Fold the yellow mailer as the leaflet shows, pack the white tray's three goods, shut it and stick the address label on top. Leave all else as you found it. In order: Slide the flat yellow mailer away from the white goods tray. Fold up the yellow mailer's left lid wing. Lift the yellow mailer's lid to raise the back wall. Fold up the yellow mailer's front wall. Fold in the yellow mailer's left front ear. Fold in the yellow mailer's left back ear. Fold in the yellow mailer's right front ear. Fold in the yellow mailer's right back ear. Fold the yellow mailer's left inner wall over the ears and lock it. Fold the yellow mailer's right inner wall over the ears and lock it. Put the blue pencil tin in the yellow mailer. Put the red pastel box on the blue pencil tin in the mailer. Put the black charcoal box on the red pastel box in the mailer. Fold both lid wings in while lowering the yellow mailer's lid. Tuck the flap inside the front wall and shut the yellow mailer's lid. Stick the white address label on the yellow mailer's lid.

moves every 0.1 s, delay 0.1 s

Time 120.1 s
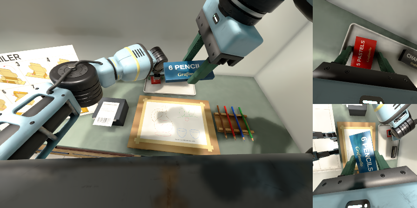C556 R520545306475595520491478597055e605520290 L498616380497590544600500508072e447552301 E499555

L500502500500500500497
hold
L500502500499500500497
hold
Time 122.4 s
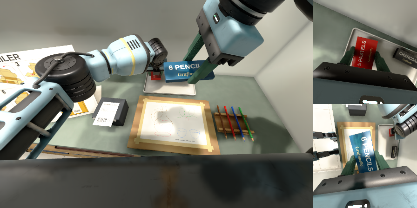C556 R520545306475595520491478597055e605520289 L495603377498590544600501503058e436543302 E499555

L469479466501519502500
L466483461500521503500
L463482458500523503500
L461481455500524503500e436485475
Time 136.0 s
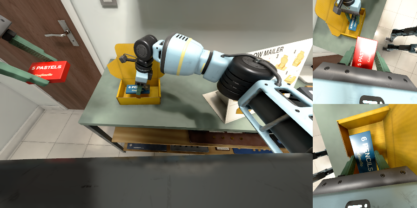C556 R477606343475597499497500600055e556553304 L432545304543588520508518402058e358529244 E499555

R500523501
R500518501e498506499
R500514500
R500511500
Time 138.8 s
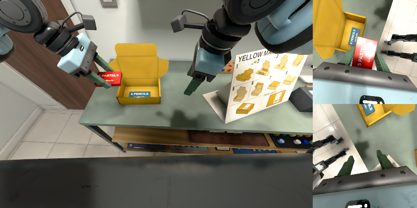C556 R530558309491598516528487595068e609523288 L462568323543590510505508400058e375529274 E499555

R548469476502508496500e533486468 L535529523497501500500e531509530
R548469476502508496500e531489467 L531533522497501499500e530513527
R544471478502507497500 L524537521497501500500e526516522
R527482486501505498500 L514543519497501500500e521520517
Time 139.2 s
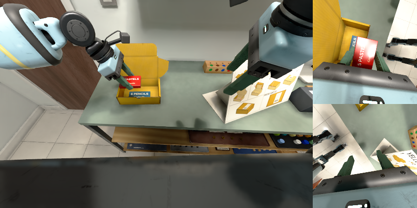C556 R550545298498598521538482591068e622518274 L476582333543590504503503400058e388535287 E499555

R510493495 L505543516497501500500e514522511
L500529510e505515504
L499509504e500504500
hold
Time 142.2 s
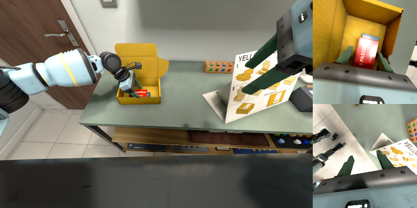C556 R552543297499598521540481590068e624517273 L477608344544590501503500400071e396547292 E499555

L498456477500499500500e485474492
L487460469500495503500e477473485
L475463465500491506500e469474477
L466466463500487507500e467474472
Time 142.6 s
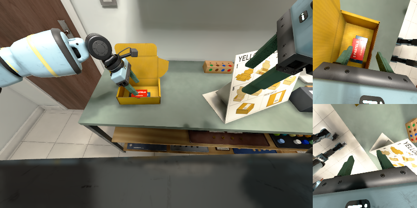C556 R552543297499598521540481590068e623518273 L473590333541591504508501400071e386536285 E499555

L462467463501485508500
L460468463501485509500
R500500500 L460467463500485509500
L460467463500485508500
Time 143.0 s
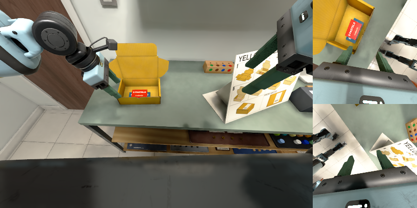C556 R552543297499598521540481590068e623517273 L457575317528595513529505404071e373526271 E499555

L460466463501485509500e479484465
L460466463500485509500e481484464
L460466462500485509500
L459467462500485509500
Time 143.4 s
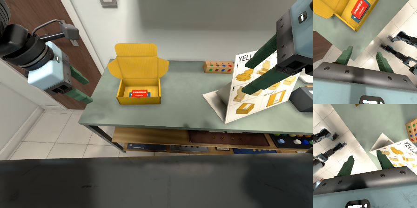C556 R552543297499598521540481590068e623518273 L440561301512597519548511413071e364520255 E499555

L462469465500486508500
L476480478500491505500
L491493492
hold
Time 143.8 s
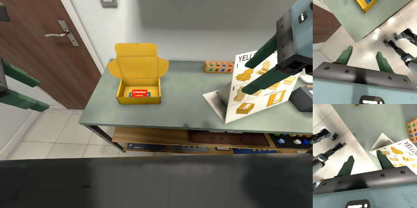C556 R552543297499598521540481590068e624518273 L427550289500598522561517422071e360520247 E499555

L500500501499500501500
hold
hold
B500499500
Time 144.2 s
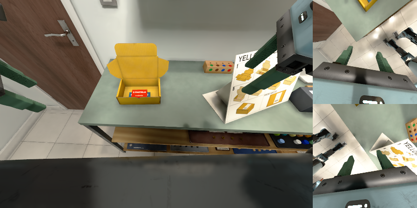C556 R552543297499598521540481590068e623518273 L427550289499598521560517422071e361520247 E499555

B500497501
L501500500 B500495501
B500493502
B499491502
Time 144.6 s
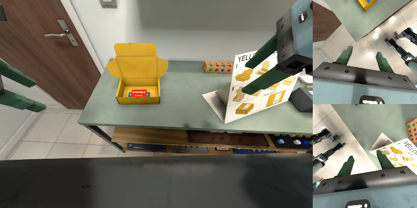C556 R552543297499598521540481590068e623517273 L427550289499598521560517422071e361520247 E499555

B499489503
B499487503
B499485503
B499484504
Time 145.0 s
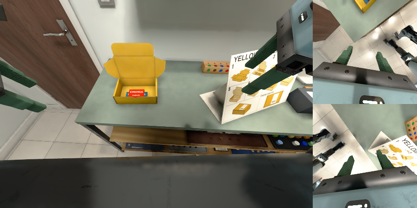C556 R552543297499598521540481590068e624517273 L427550289499598521560517422071e361520247 E499555

B499482505
B499480505
B499478505
B499477505
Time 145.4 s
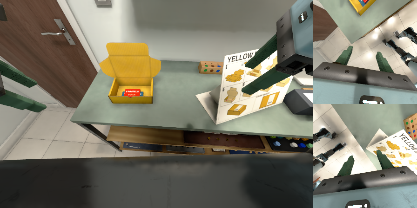C556 R552543297499598521540481590068e624517273 L427550289499598521560517422071e361520247 E499555

B499475506
B499473506
B499472507
B499470507
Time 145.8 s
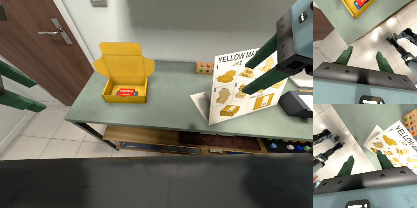C556 R552543297499598521540481590068e624517273 L427550289499598521560517422071e361520247 E499555

B498469508
B498468508
B498467508
B499465508
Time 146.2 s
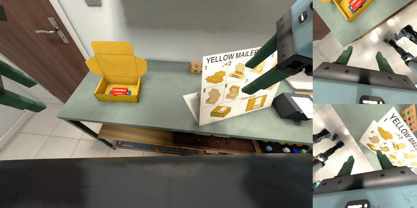C556 R552543297499598521540481590068e624518273 L427550289499598521560517422071e361520247 E499555

B499464508
B498463509
B498463509
B498462509
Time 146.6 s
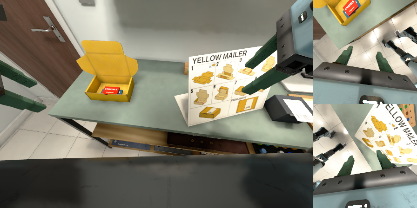C556 R552543297499598521540481590068e623517273 L427550289499598521560517422071e361520247 E499555

B498461509
B498460510
B498460510
B498460509
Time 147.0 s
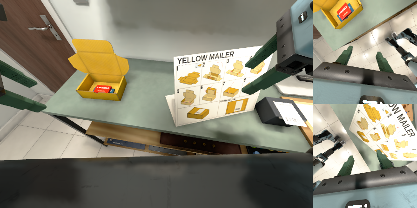C556 R552543297499598521540481590068e623517273 L427550289499598521560517422071e361520247 E499555

B498460509
B498459510
B499459510
B499459510
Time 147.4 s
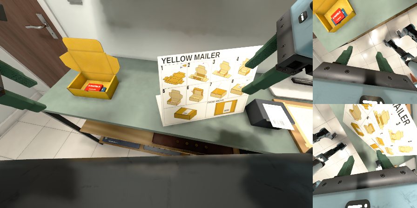C556 R552543297499598521540481590068e623517273 L427550289499598521560517422071e361520247 E499555

B498459510
B498460510
B498460510
B498460509
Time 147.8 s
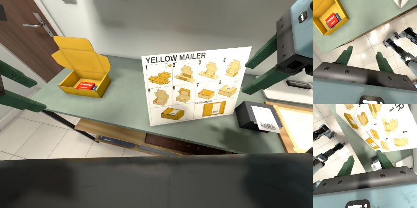C556 R552543297499598521540481590068e623518273 L427550289499598521560517422071e361520247 E499555

B498461509
B498461509
B498462509
B498463509
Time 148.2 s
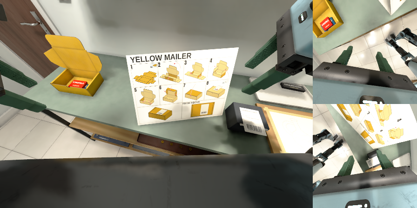C556 R552543297499598521540481590068e623517273 L427550289499598521560517422071e361520247 E499555

B499464509
B499464509
B498465508
B498467508
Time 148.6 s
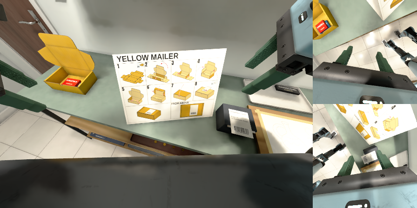C556 R552543297499598521540481590068e623517273 L427550289499598521560517422071e361520247 E499555

B498468508
B499470507
B499471507
B499472507
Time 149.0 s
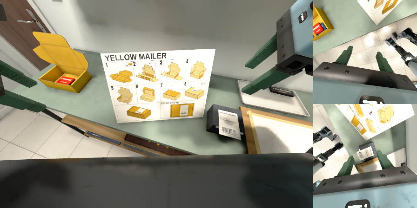C556 R552543297499598521540481590068e623517273 L427550289499598521560517422071e361520247 E499555

B498473506
B499475506
B499477506
B499479505
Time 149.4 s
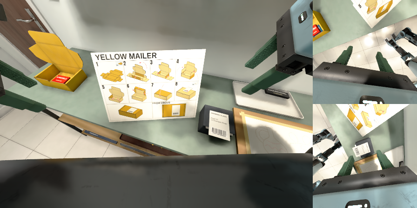C556 R552543297499598521540481590068e623518273 L427550289499598521560517422071e361520247 E499555

B499480504
B499482504
B499484504
B499486504
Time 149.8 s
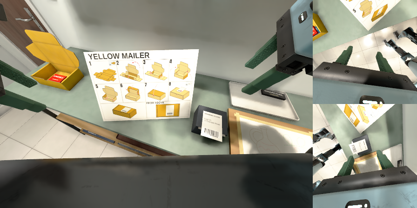C556 R552543297499598521540481590068e623518273 L427550289499598521560517422071e360520247 E499555

B499488503
B500490502
B500491502
B500493502
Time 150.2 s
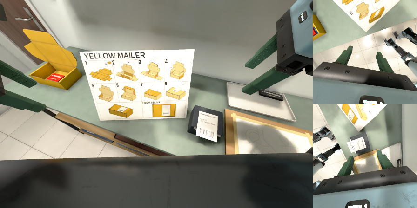C556 R552543297499598521540481590068e623518273 L427550289499598521560517422071e361520247 E499555

B499496501
hold
hold
hold
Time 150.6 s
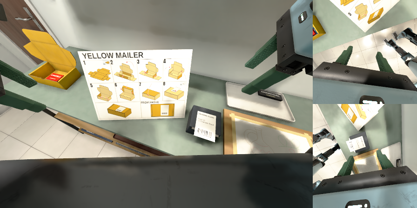C556 R552543297499598521540481590068e624518273 L427550289499598521560517422071e361520247 E499555

hold
hold
hold
hold
hold
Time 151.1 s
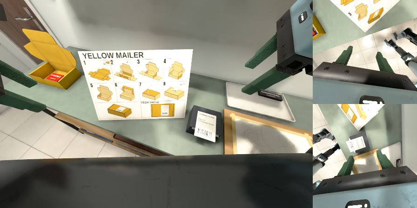C556 R552543297499598521540481590068e624518273 L427550289499598521560517422071e361520247 E499555

E498500
E484496
E457489
E423480
E392473
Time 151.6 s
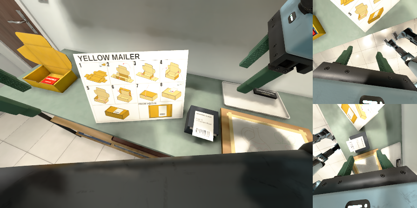C554 R546544302497598520530481593068e619518285 L422551282497598521568517429071e360520233 E493554

E373468
E370467
E383470
E410477
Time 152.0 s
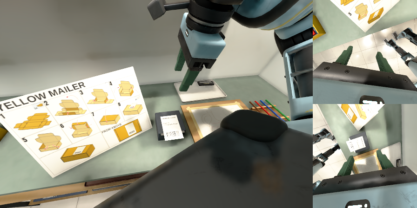C547 R504546315487598516480481596068e576520336 L407553235487598517595517472071e378523162 E463546

E446486
hold
hold
hold
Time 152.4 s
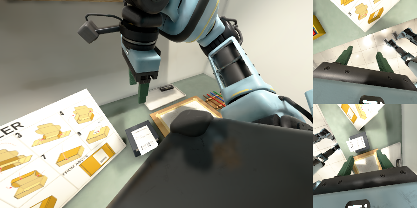C543 R484547313484598513457481588068e548522351 L409554212484598513598517496071e398524134 E449543

hold
hold
hold
R507517519499500499500
R514534539499500498500
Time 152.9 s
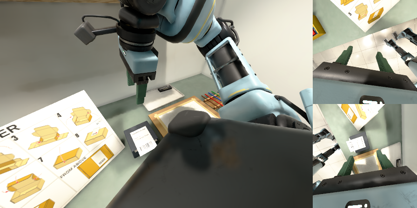C543 R485550316484598512456482588068e551524352 L409555212484598513598517496071e399524134 E449543

R518542548498500498500
R518540546498500498500
R517540545499500498500
R516539545499500498500
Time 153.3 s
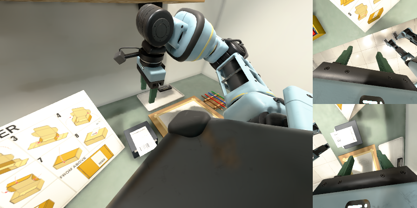C543 R492568335488599509456486589068e569538352 L409554211484598513598517496071e399524133 E449543

R518538548499500497500
R519536550499500497500
R519531551499500498500
R519527554499500498500
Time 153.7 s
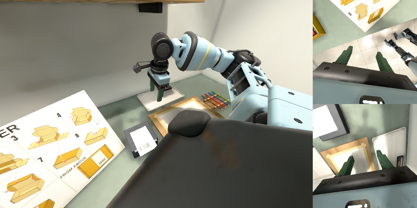C543 R500583356492599506455491589068e580544348 L409554211484598513598517496071e399524133 E449543

R520522556499500498500
R521518557499500498500e504500499
R520516557499500498500
R520516558499500498500
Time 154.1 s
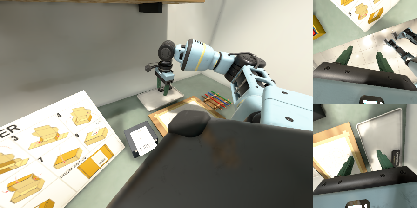C543 R510592381495600503454495589068e582545348 L409555212484598513598517496071e399524133 E449543

R520517557499500498500
R520517557499500498500
R518516555499500498500
R516515550499500498500e470501510
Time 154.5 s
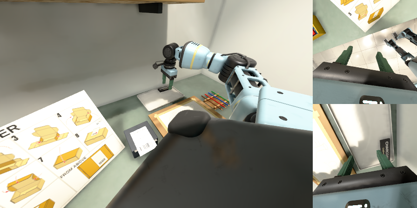C543 R519600405499600500454499589068e574547351 L409555211484598513598517496071e399524133 E449543

R511509535
R503502515
hold
hold
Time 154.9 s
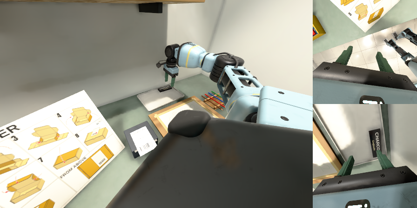C543 R522602414500600500454500589068e568547352 L409555211484598513598517496071e399524133 E449543

hold
hold
R498515502
R498530503500501500500
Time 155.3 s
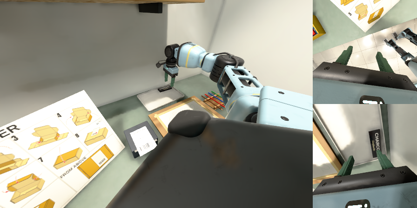C543 R522605414500600500454500589068e568548353 L409555212484598513598517496071e399524133 E449543

R498534502
R498529502500501500500
R499523501
R499516500
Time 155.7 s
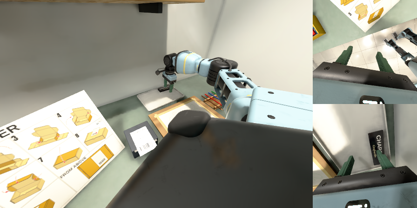C543 R521617415500600500455500589068e565552353 L409555211484598513598517496071e399524133 E449543

R500508500
hold
hold
hold
R503504494
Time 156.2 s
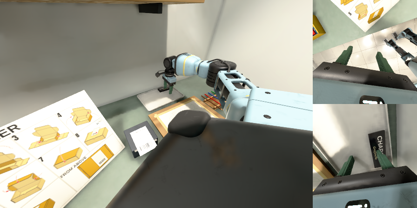C543 R521619415500600501455499589067e566553353 L409555212484598513598517496071e399524134 E449543

R505504488
R508504484
R509505483
R509505484
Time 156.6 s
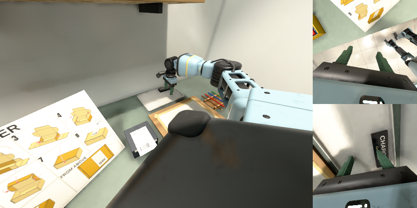C543 R523619411499600502455498589068e573552351 L409555212484598513599517496071e399524133 E449543

R508505485
R506505490
R503503495
R500493501
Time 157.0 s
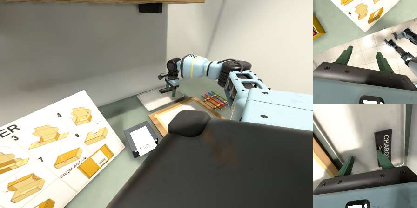C543 R525619407499600503455497589068e577552350 L409555212484598513598517496071e399524133 E449543

R497482507
R490477520
R485481528e463495511
R488490520
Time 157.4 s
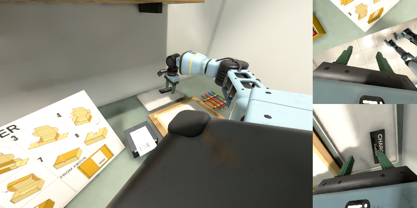C543 R522612412499600500455500589068e567550353 L409555212484598513598517496071e399524133 E449543

hold
hold
R501499500
hold
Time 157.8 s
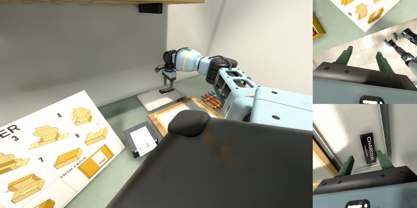C543 R520611416500600500455500589068e565550353 L409555212484598513598517496071e399524133 E449543

R499502501500500500497
R498511506
R497520510500501500497
R498523508
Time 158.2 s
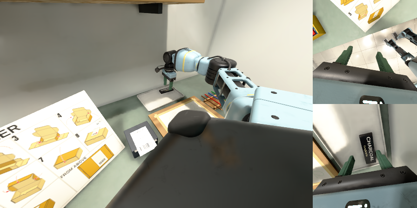C543 R520613418500600500455500589062e561552354 L409555212484598513598517496071e399524133 E449543

R499520503500501500497
R500515500
R500511500
R501506500
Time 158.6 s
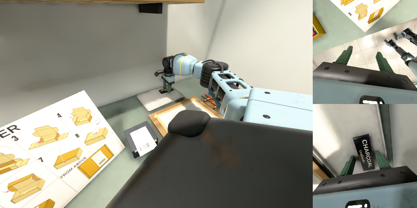C543 R519621419500600500456500590059e559555354 L409555212484598513598517496071e399524133 E449543

hold
R500503500
hold
R500503500500500500497
hold
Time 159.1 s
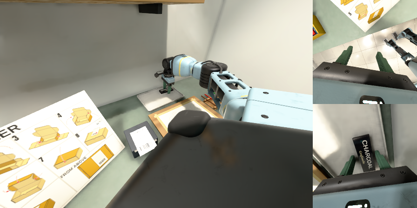C543 R519622419500600500457500590058e558555354 L409555212484598513598517496071e399524134 E449543

R500503500501500500497
R500503500501500500497
hold
R500503501500500500497
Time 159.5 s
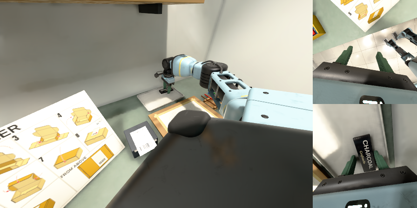C543 R519622419500600500457500590053e559555354 L409555212484598513598517496071e399524134 E449543

hold
R500503502500500501497
hold
R500503501501500500497
